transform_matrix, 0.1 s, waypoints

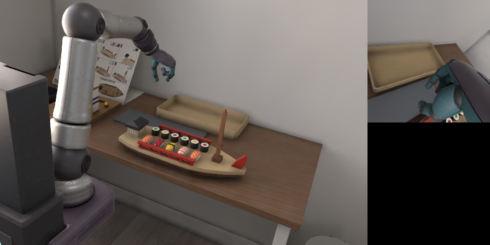R 614 38 228, 13 10 -99, 68 -73 2, 15, tips 15 26 124, 16 68 126, 7 44 74, -10 40 66, -21 39 59. Base. Camera -534 -589 721, 81 37 -46, 46 -88 10
matrix: 0.719 0.683 0.131 0.614 0.677 -0.730 0.096 0.038 0.161 0.020 -0.987 0.228; gripper: 0.015; thumb: 0.015 0.026 0.124; index: 0.016 0.068 0.126; middle: 0.007 0.044 0.074; ring: -0.010 0.040 0.066; little: -0.021 0.039 0.059
base: 0.000 0.000 0.000

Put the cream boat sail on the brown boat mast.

matrix: 0.823 0.538 0.181 0.601 0.530 -0.843 0.095 0.113 0.203 0.018 -0.979 0.214; index: 0.016 0.068 0.125; ring: -0.010 0.040 0.065
